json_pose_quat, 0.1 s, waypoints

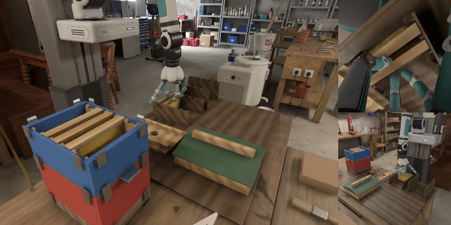R 443 46 96, -1 9 -100, 99 -10 -2, 26, tips 0 -21 146, 112 -37 129, 12 17 146, -12 17 146, -113 -37 129. Base. Camera 814 -729 467, -40 79 -47, 89 45 1
{"arm": {"position": [0.443, 0.046, 0.096], "rotation": [0.036, -0.742, -0.669, -0.027], "gripper": 0.026, "thumb": [0.000, -0.021, 0.146], "index": [0.112, -0.037, 0.129], "middle": [0.012, 0.017, 0.146], "ring": [-0.012, 0.017, 0.146], "little": [-0.113, -0.037, 0.129]}, "base": [0.000, 0.000, 0.000]}

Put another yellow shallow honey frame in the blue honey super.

{"arm": {"position": [0.443, 0.046, 0.086], "rotation": [0.039, -0.742, -0.669, -0.027], "middle": [0.013, 0.017, 0.146], "little": [-0.114, -0.037, 0.128]}, "base": [0.000, -0.001, 0.000]}
